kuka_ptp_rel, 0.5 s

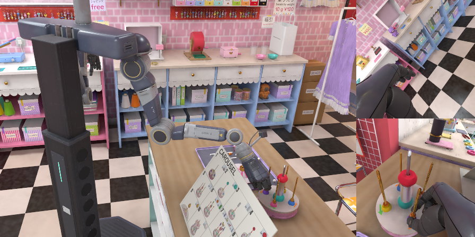R joints 65 25 8 67 -28 -53 79, 221 -750 74, 34 -31 -88, -69 -72 -1, 3, tips 16 33 124, 16 58 126, 6 44 71, -10 41 63, -22 40 56. L joints 21 27 11 122 1 -113 -9, 410 369 289, 0 0 -100, -92 -39 1, 96, tips 15 12 123, 21 -106 124, 4 -106 125, -13 -107 122, -28 -104 102. Torso joints 686. Base. Camera -823 -962 858, 76 47 -44, 53 -85 3

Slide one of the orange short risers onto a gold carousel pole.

R: GRIP(14.2)
R: SET_thumb({thumb_x -0.1, thumb_y -6.8, thumb_z 0.2})
R: SET_index({index_x -1.0, index_y 10.1, index_z 0.1})
R: SET_middle({middle_x 0.1, middle_y 0.2, middle_z 1.0})
R: SET_ring({ring_x 0.0, ring_y 0.4, ring_z 1.0})
R: SET_little({little_x -0.2, little_y 0.0, little_z 1.6})
